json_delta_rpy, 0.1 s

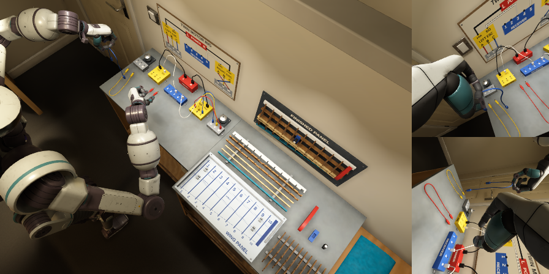R 659 -19 202, 74 10 -66, -1 99 14, 13, tips 21 34 153, 23 82 155, 9 54 93. L 669 271 324, 0 0 -100, -100 -1 0, 0, tips 24 -49 134, 28 -65 135, 9 -55 79. Base. Camera 286 -821 1421, 30 31 -90, 70 -71 -1

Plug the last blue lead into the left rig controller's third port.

{"right": {"position": {"x": 0.6, "y": 0.7, "z": -0.4}}, "left": {"position": {"x": 12.4, "y": -12.7, "z": 0.8}}}
